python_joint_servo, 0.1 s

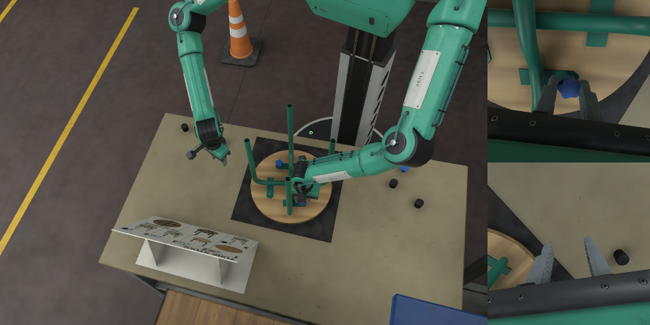R joints 40 41 -80 79 -125 61 52, 514 -286 115, -1 1 -100, -14 -99 -1, 43. L joints 56 10 -122 66 65 -45 -82, 474 51 50, 0 -1 -100, -37 93 -1, 29. Torso joints 920. Base. Camera 1001 336 1431, -35 -35 -87, -55 83 -12
right.servo_j([0.692, 0.711, -1.398, 1.383, -2.174, 1.060, 0.907])
right.gripper.move(0.043)
left.servo_j([0.972, 0.172, -2.128, 1.154, 1.135, -0.784, -1.428])
left.gripper.move(0.029)
torso.move(0.920)
base.move(0.000, 0.000, 0.000)

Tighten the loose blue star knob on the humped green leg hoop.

left.servo_j([0.969, 0.168, -2.132, 1.145, 1.128, -0.783, -1.432])
left.gripper.move(0.044)
